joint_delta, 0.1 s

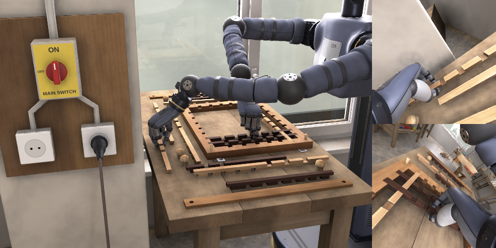R joints 96 13 -114 97 105 -27 -17, 445 116 22, 2 7 -100, -1 100 7, 4, tips 15 32 124, 16 58 126, 6 45 63, -10 43 56, -22 42 51. L joints 75 9 -73 43 48 -58 38, 767 94 16, 0 0 -100, -100 0 0, 1, tips 15 -36 124, 16 -60 125, 7 -45 63, -10 -41 57, -22 -41 51. Torso joints 601. Base. Camera 932 1355 587, -18 -91 -37, -98 20 -2

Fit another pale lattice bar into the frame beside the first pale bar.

R498500500499501500499503t500497500i500503500m500500500r500500500l501499501 L500500500500500500500499t501487496i502512495m500500500r499499499l500499499 B500500500
